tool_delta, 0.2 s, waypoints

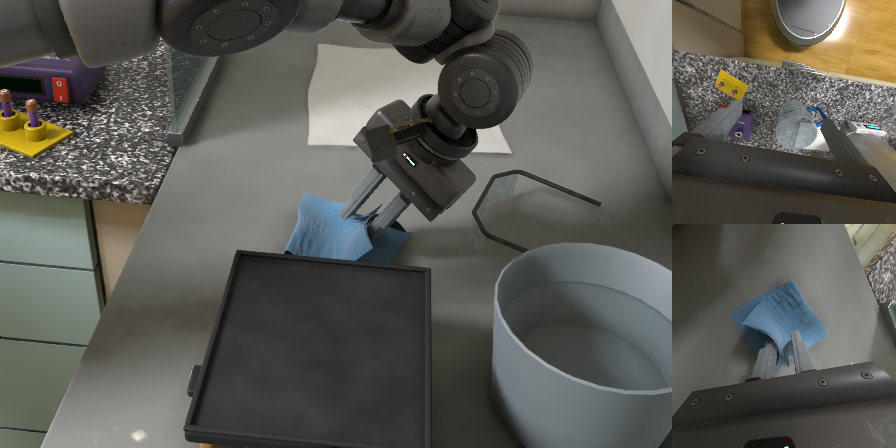R 54 513 709, -47 87 15, -70 -46 55, 22. L -545 286 880, 0 100 0, -99 0 16, 110. Camera 557, 3 59 81, 100 -5 0

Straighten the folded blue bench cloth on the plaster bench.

R500500488500500500506 L500500500
